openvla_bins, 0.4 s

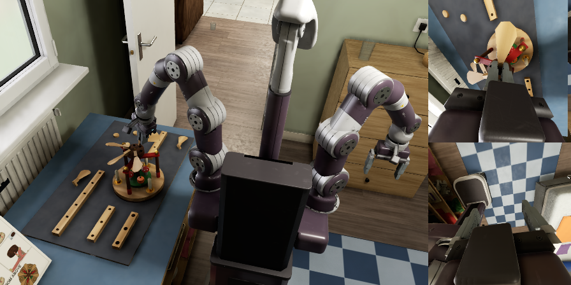R 588 103 1267, -5 76 65, 98 17 -13, 94. L -282 -14 1423, -21 60 77, 65 68 -35, 11. Base. Camera 1166, 5 -76 -65

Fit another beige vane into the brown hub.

128 128 128 128 128 128 255 129 128 129 128 128 128 0 128 128 128
